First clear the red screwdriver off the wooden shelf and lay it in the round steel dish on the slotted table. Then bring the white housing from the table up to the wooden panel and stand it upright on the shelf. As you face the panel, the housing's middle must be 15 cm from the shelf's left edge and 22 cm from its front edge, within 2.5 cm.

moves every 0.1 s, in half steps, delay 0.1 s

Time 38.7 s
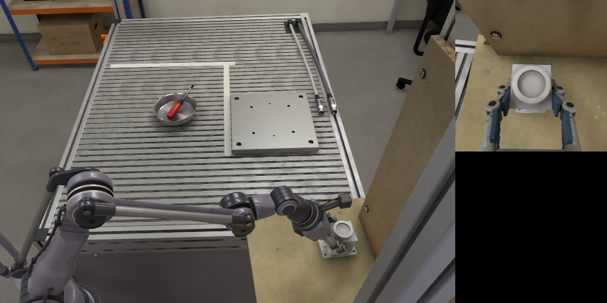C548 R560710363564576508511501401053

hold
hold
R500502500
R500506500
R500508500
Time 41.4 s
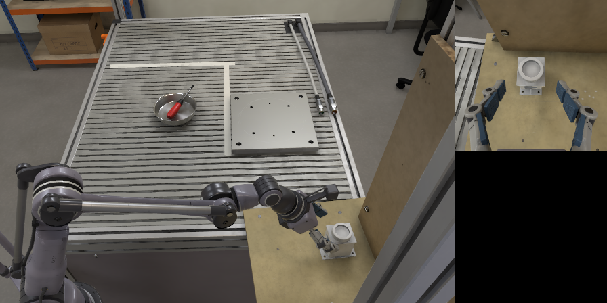C548 R548696361564577508511501401084

R447430494
R456442494
R469458496
R483476498
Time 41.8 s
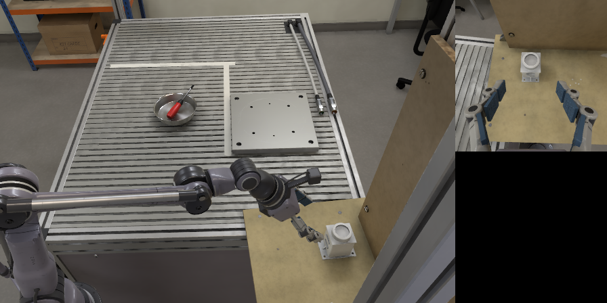C548 R538683360564577507511500401084

hold
hold
R500500500
hold
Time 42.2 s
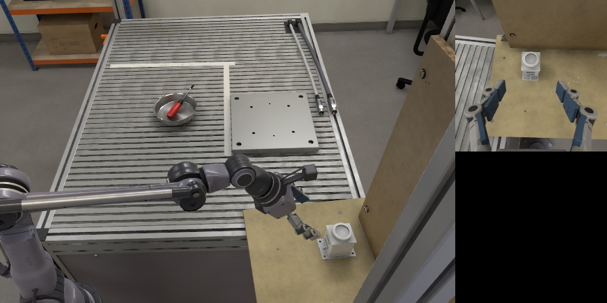C548 R537682360564577508511500401084

hold
hold
hold
hold
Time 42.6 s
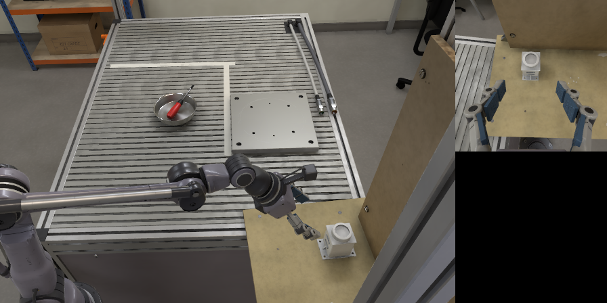C548 R537682360564577508511500401084

hold
hold
hold
hold
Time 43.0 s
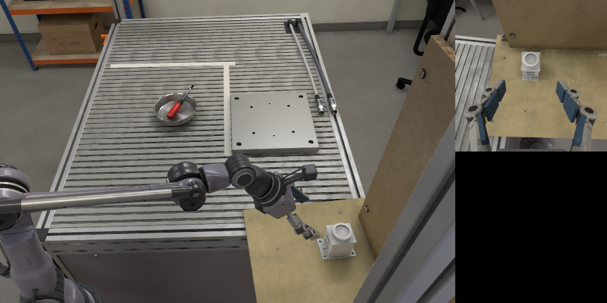C548 R537682360564577508511500401084

done
